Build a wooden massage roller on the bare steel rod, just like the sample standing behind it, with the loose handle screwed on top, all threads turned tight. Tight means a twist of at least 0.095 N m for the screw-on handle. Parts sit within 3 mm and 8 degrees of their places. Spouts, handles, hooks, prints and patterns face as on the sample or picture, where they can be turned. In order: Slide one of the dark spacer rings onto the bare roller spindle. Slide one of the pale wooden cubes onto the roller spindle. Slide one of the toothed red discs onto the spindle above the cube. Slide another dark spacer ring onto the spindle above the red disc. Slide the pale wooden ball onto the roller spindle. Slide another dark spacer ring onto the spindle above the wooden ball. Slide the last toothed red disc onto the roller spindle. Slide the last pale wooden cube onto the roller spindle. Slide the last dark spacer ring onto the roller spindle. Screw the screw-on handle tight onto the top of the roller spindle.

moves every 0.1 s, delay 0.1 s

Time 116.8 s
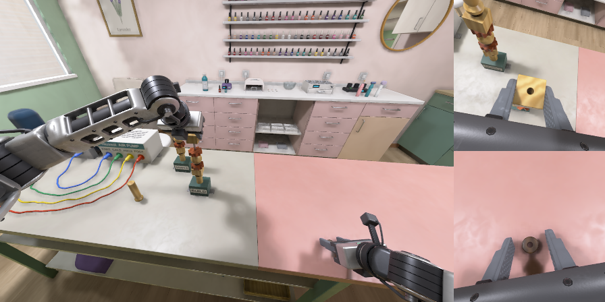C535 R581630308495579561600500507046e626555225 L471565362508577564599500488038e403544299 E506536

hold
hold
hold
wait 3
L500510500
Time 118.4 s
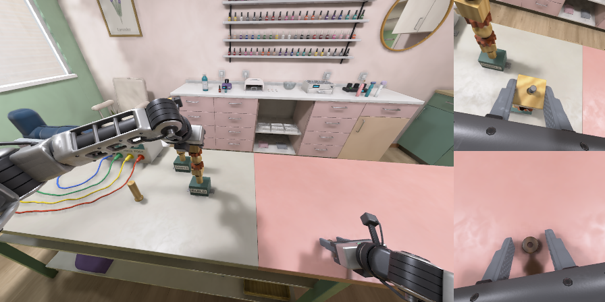C535 R581630308495579562600500507037e626556225 L470574362508575566599500488040e402548298 E506536

hold
hold
hold
R499484500 L498495485
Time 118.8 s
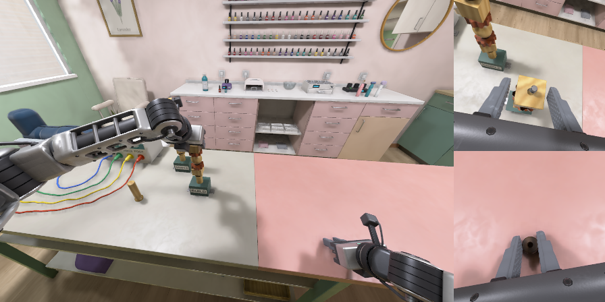C535 R581630308495579561600500507023e626556225 L470574362508575566599500488055e402548298 E506536

R495468502 L494491469499499500500
R484462507500497500500 L483494464496495499500e483494488
R471465513500494500500 L472502469493490497500e478494483
R462469518500492500500 L467507475490486496500
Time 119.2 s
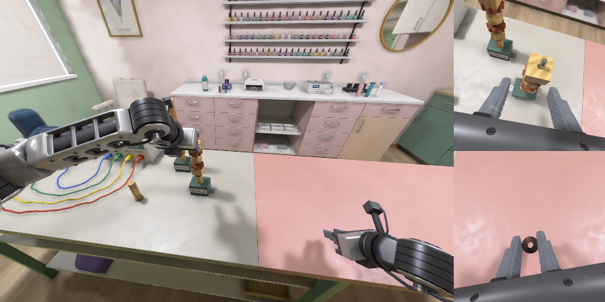C535 R577618310494579561599500510023e627552226 L466572350505577563600499493055e397547295 E506536

R458472519500491500500 L465510480489485496500
R457474519500491500500 L466511483489485496500
R457475519500492500500 L466511484489486496500
R457475519500492500500 L466511486490486496500
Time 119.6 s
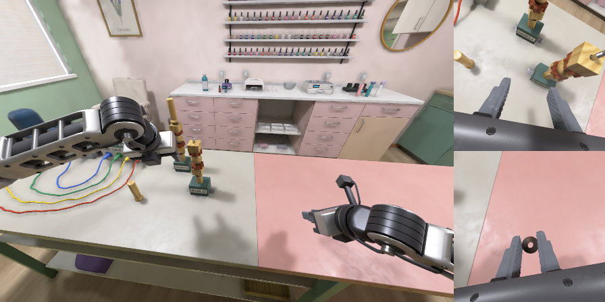C535 R559606318486579560597500523023e623563237 L451575342498586551598493516055e389546286 E506536

R457475519500491500500 L467511489490485496500
R457475519500491500500 L468510494489485496500
R457475519500491500500 L468510498489486496500
R457475519500491500500 L468510502490486496500
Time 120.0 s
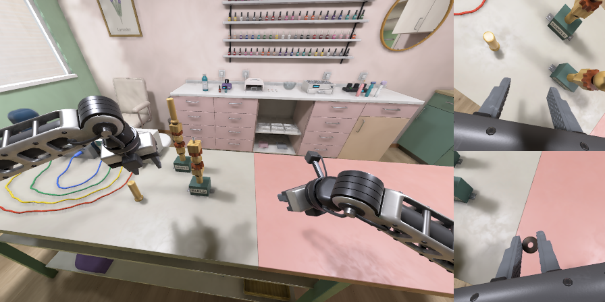C535 R540595326478579557594500535023e612572256 L437580338495593536592491538055e382545278 E506536

R457475519501491501500 L469510505490485496500
R457475519501492501500 L470510510489485496500
R458475519500492500500 L472510513490486496500
R457475518500491500500 L472510515490486496500
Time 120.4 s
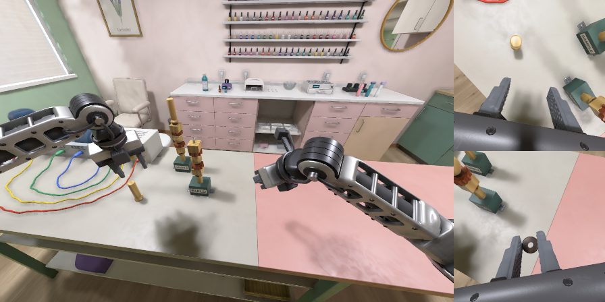C535 R521584335471579555588500547023e598572274 L423584341495598520581493558055e380544275 E506536

R457475518500491500500 L471511516490486496500
R458474518500491500500 L472514518490486496500
R458474519500491500500 L474520516491486496500
R458475519501492501500 L483527511494491498500
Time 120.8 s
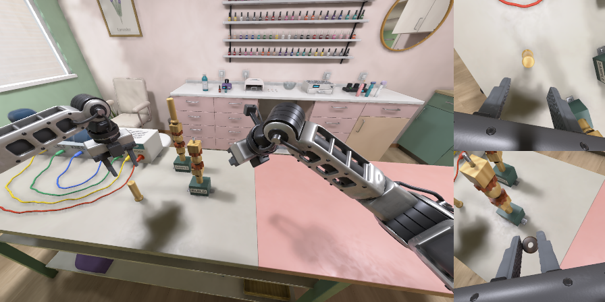C535 R503573342464579550581500559023e582565288 L411590348499600504566498575055e383546279 E506536

R457475518501492501500 L492529505498496499500
R457477519500492500500 L498519501500499500500
R458481521500493500500
R463489520 L500501500
